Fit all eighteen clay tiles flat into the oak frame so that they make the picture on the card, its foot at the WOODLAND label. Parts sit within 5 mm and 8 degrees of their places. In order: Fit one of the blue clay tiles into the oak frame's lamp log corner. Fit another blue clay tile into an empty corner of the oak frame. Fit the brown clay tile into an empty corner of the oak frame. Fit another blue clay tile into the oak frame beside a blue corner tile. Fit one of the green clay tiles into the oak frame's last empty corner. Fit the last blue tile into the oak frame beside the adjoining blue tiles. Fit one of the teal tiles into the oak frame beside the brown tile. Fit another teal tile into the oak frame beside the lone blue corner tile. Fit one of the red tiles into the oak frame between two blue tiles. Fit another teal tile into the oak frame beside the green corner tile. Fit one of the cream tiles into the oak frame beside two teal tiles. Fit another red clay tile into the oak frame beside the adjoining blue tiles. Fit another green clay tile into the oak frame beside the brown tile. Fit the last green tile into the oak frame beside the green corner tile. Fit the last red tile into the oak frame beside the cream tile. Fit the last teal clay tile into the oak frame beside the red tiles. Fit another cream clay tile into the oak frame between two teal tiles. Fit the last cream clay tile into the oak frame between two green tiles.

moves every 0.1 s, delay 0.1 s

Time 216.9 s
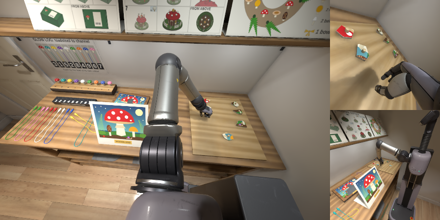C553 R572658357500600500600500492009t513524604i513555605m506536562r491533556e507555336 E415552

hold
hold
R498499500
hold
R498499500
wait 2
B497500500
B488501500
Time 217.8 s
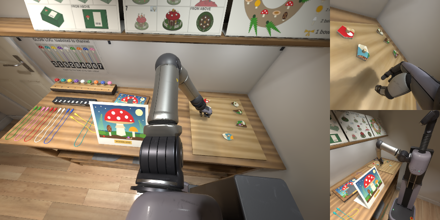C553 R571658358500600500600500492009t513524604i513555605m506536562r491533556e507555336 E415552

B475502500
B462503501
B451503501
B442504501
B436504500
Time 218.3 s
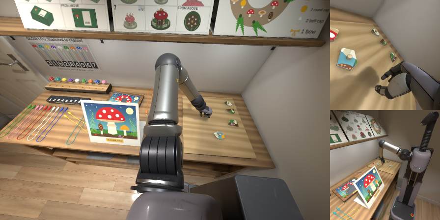C553 R572658358500600500600500492009t513524604i513555605m506536562r491533556e508555336 E415552

B433505500
B432505501
B435505501
B440504501
B449503500
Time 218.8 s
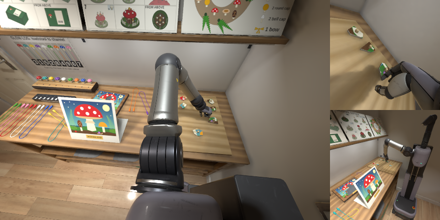C553 R571658358500600500600500492009t513524604i513555605m506536562r491533556e506555337 E415552

B459503500
B472502500
B485501500
hold
hold
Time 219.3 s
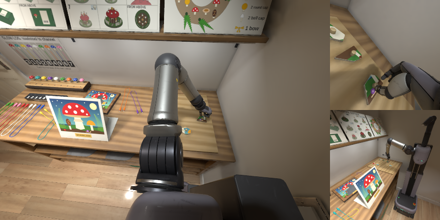C553 R570658358500600500600500492009t513524604i513555605m506536562r491533556e506555337 E415552

hold
hold
hold
hold
hold
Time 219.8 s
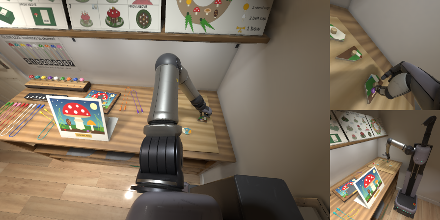C553 R571658358500600500600500492009t513524604i513555605m506536562r491533556e507555336 E415552

R499500499
R500504498
R502509496
R502512496
R501513497t500503500i500496500
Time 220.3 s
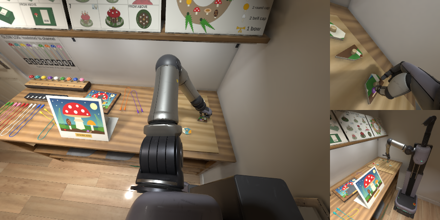C553 R572660357500600500600500492009t513524604i513555605m506536562r491533556e507557337 E415552

R500511498t499504500i500495500
R499509499i500495500
Rt500504500i501495500
Rt500498500i500495500
Rt501501500i501497499
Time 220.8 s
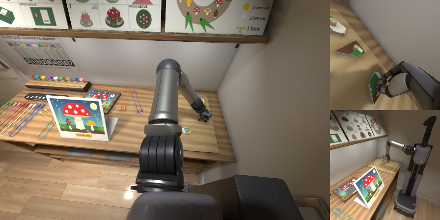C553 R572664357500600500600500492003t512527604i513550606m506536562r491533556e508560338 E415552

Rt501506498i501493497m500500498r500501498
Rt501508498m500500497r501500497
R499498499t501509498
R499491499m500500497r500500498
R498483499t500507498i501494498r500500498
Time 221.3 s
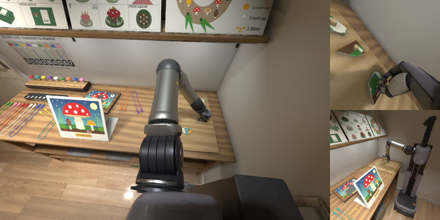C553 R572664357500600500600500492002t513529604i513549605m506536559r492534553e508560338 E415552

R494475501i501493498m500500497r500500498
R487473503
R474476508m500500497r500500498
R461483512
R449491517
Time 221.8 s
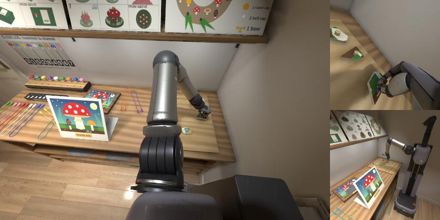C553 R565654359500600500600500492002t512529604i513549605m506537555r492534550e503551335 E415552

R444498518m500501499r500501499
R448503517e476499498
R457506513
R472507508
R484506504t501507498r500501499
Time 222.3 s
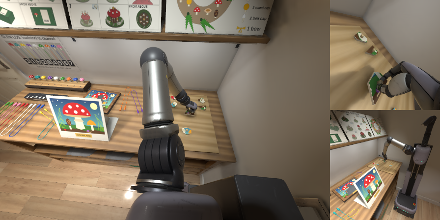C553 R546655365500600500600499492002t512528604i513549605m506538554r492535549e495550334 E415552

hold
hold
hold
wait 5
B502500500
B506500500
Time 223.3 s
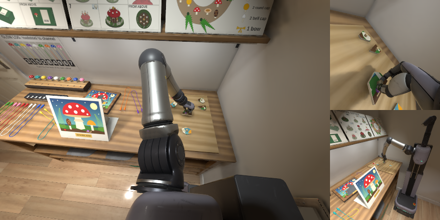C553 R545656366500600500600500492002t512529604i513549605m506538554r492536548e494550334 E415552

B513500500
R498499499 B520499500
B527499500
B533499500
B540499500
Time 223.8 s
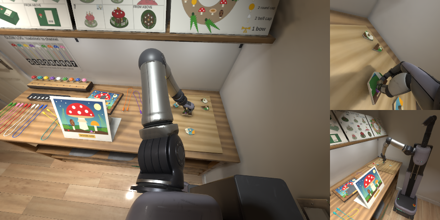C553 R544657366500600500600500492002t512529604i513549605m506538554r492536548e492550334 E415552

B546499500
B552499501
B557498501
B562498500
B565498500
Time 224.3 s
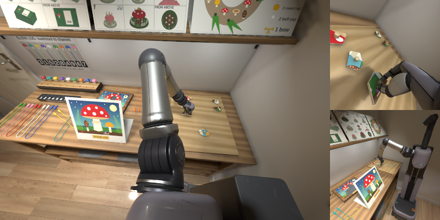C553 R544656366500600500600500492002t512529604i513549605m506538554r492536548e490550335 E415552

B569498500
B572498501
B575498501
B576498501
B577498500
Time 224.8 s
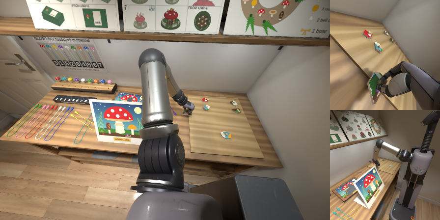C553 R545656366500600500600500492002t512529604i513549605m506538554r492536548e490550335 E415552

B578498500
B578498500
B577498501
B575498501
B573498500
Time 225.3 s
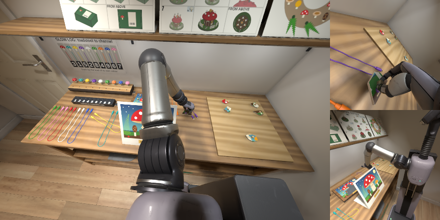C553 R545656366500600500600500492002t512529604i513549605m506538554r492536548e491550335 E415552

B570498500
B567498500
B563498501
B559498500
B554499500
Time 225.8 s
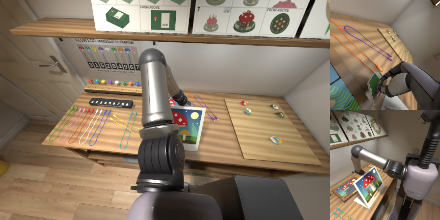C553 R545656366500600500600500492002t512529604i513549605m506538554r492536548e492550335 E415552

B548499500
B542499501
B535499500
B529499500
B522499500
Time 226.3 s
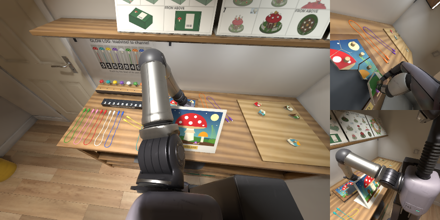C553 R545656366500600500600500492002t512529604i513549605m506538554r492536548e494550334 E415552

B516499500
B509500500
Rt502507498i501494498
hold
hold
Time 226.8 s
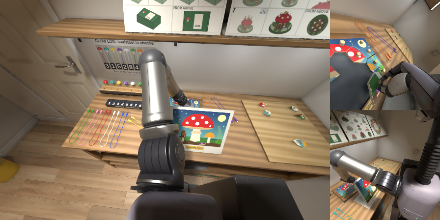C553 R545656366500600500600500492002t513528604i513549605m506538554r492536548e495550334 E415552

hold
hold
R502503501500499499500
R505507502500499498500
R505511502
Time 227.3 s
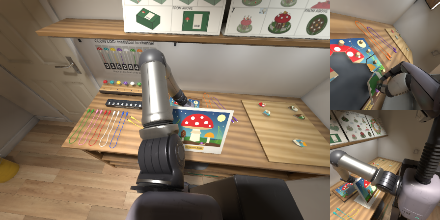C553 R545657366501600500600499493002t513529604i513549605m506538554r492536548e494552335 E415552

R503511501
R500509499
R500506499
R499505499
R499506499
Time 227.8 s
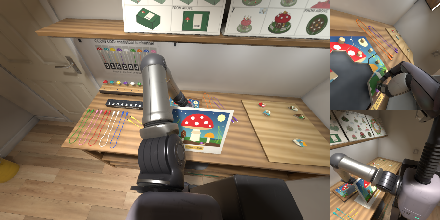C553 R546661367502600500600498493002t513529604i513549605m506538554r492536548e495555336 E415552

R500506498
R502504497
R502503497
R502502497t501505499i501495499
R501502497t500502500i500498500
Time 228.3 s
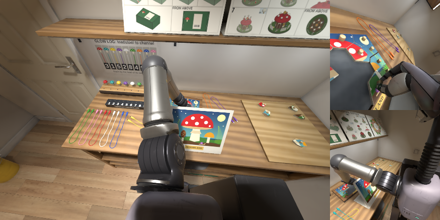C553 R547663366502600500600498493002t513528604i513549605m506538554r492536548e495557337 E415552

R500502498t500499500i500501500
Rt500498500i500502500
Rt500497500i500503500
Rt500497500i500503500
Rt500497500
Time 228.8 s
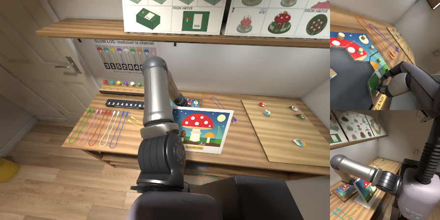C553 R547664366502600500600498493006t513526604i513551606m506538554r492536548e495558337 E415552

Rt500497500
Ri499501500
R499495499
R499487499
R502479500501498500500t500501500i500501500m500500502r500499501
R506473502501496500500t500501500m500501503r500499504
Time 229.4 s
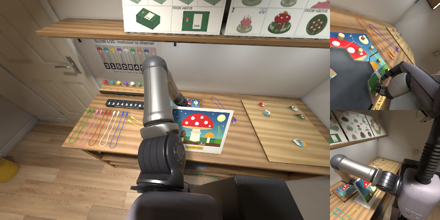C553 R547662366502600500600498493010t513523604i513553606m506538554r492536548e495555336 E415552

R514474505500490500500i500501500m500499506r500499505
R524479510500484500500r500499505
R534487514500477500500m499500502
R542493519500472501500m499500502r500500502
R542498518500472501500
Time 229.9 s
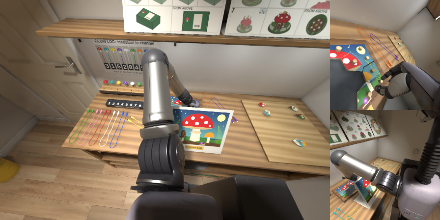C553 R556654370501600501599499513009t513524604i513554606m505537560r492534554e499551335 E415552

R534500515500477500500m500500502r500500501
R526501510500482500500m500500502
R520500509501486499500
R519500509501487499500
R520502508500487500500e506519505
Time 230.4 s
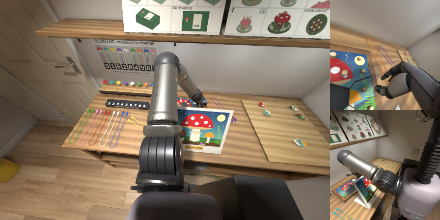C553 R568654376501600501591499542009t513524604i513554606m505537562r492534555e507555336 E415552

R521506509500485500500
R519508507499487501500
R513509504499491501500
R507506502500495500500
hold
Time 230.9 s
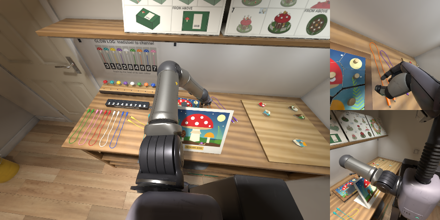C553 R576657379500600500582500557009t513524604i513554606m505537563r492534555e509564338 E415552

hold
hold
hold
hold
hold
B497500500
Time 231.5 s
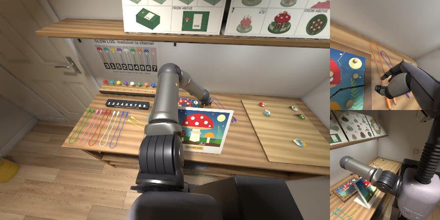C553 R576658379500600500582500558009t513524604i513554606m505537563r492534555e509565338 E415552

B491500500
B483500500
B476500500
B469500500
B463500500
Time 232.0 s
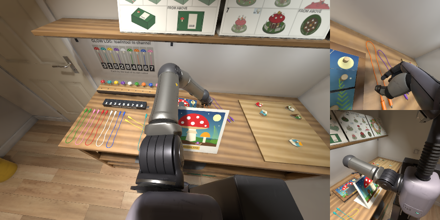C553 R577658379500600500582499558009t513524604i513554606m505537563r492534555e509565338 E415552

B457500499
B452500499
B446500499
B441500500
B436500500
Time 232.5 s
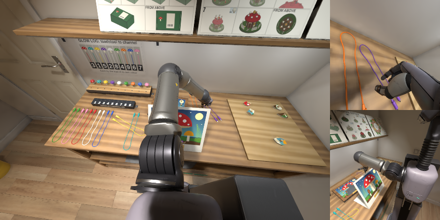C553 R577658379500600500582499558009t513524604i513554606m505537563r492534555e509565338 E415552

B433500500
B429500499
B427500499
B424500499
B423500499
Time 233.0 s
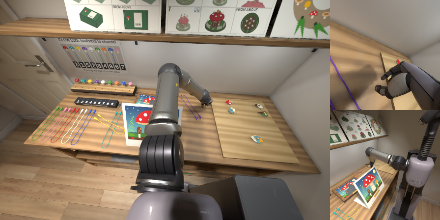C553 R577658379500600500582500558009t513524604i513554606m505537563r492534555e509565338 E415552

B422500499
B422500499
B423500500
B424500500
B426500499
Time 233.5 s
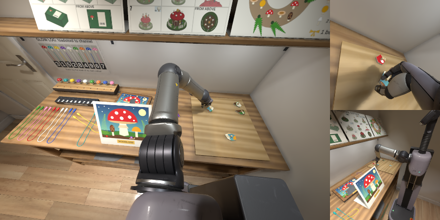C553 R576658379500600500582500558009t513524604i513554606m505537563r492534555e508565338 E415552

B428500499
B432500499
B435500500
B439500500
B444500500
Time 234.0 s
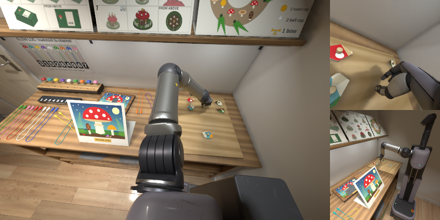C553 R576658380500600500582500558009t513524604i513554606m505537563r492534555e508565338 E415552

B450500499
B455500499
B461500499
B467500500
B474500500
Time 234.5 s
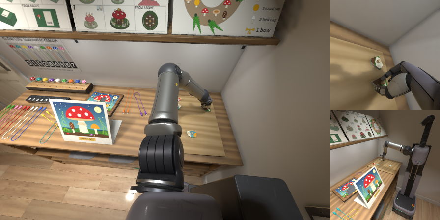C553 R576658380500600500582500558009t513524604i513554606m505537563r492534555e508565338 E415552

B481500500
B488500500
hold
hold
hold
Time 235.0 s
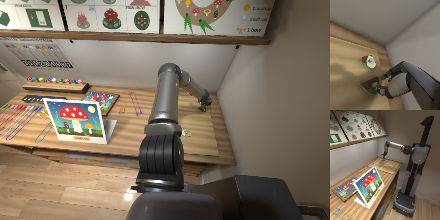C553 R576658380500600500582500558009t513524604i513554606m505537563r492534555e508565338 E415552

R499505498
R501511498
R501515498e501516502
R500513499t499504500i500495500e500516502
R499511499i501494500
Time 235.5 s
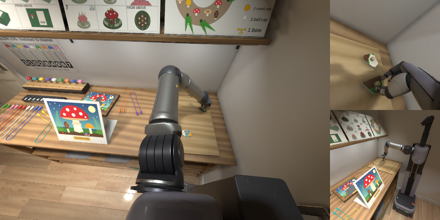C553 R577662379500600500582500558008t513525604i513554606m505537563r492534555e509569339 E415552

R499508499500500500500t500504500i501493500
R499506499t500504500i501493500
Rt500501500i500497499
Rt501505498i501493497m500500499r500500499
Rt501507497i501492496m500500497r500500497
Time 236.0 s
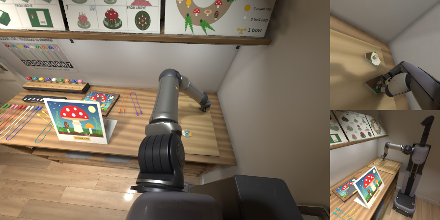C553 R577664380500600500582500558003t512527605i513548607m505537562r492534555e509571339 E415552

Rt501510497i501492496
R499498498t501511498i502490497m500500497
R499491498t501510498m500500497r500500498
R498482498r500500498e492491500
R494474499500497500500e486488500
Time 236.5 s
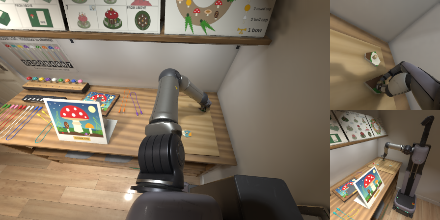C553 R577662379500600500582500558001t512528605i514548606m505537558r492534551e508570339 E415552

R488472498500493500500m500500497r500500498e483484499
R476476498500485500500
R465482498500477500500
R454489498500470500500r500501499
R446495498500465500500
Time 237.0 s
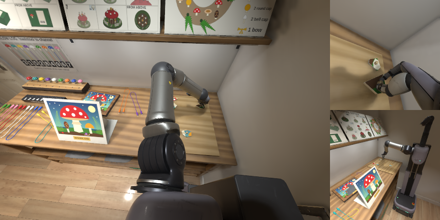C553 R567653379500600500566500575001t512528605i514548606m505537555r492534549e500562338 E415552

R442498498500462500500
R440499498500461500500
R441499497500461500500e484487495
R441500497500461500500
R441500497500461500500
